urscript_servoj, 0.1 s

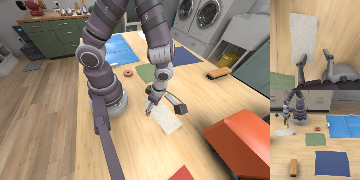R joints 14 32 -31 130 -17 21 25, 156 -124 51, 0 0 -100, -86 -50 0, 52. Camera 27 -268 382, 22 60 -77, 94 -35 0
servoj([0.2432, 0.5557, -0.5463, 2.2774, -0.2937, 0.3616, 0.4289])
rq_move(111)

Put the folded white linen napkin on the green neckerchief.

servoj([0.1514, 0.5155, -0.5277, 2.2944, -0.2669, 0.3784, 0.1559])
